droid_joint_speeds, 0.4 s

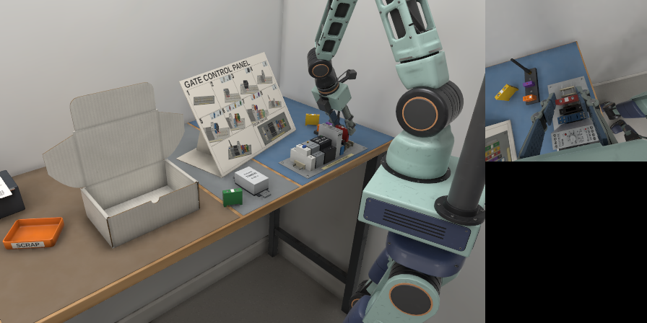R joints 10 24 -16 132 -56 32 -48, 302 -295 83, -16 -52 -84, -96 29 0, 48. Torso joints 430. Base. Camera -66 886 617, 47 -73 -49, -84 -54 0

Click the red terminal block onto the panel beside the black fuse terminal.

[-0.01, 0.03, 0.00, 0.00, -0.02, -0.02, 0.04, 0.72, 0.000, 0.000, 0.000, 0.000]
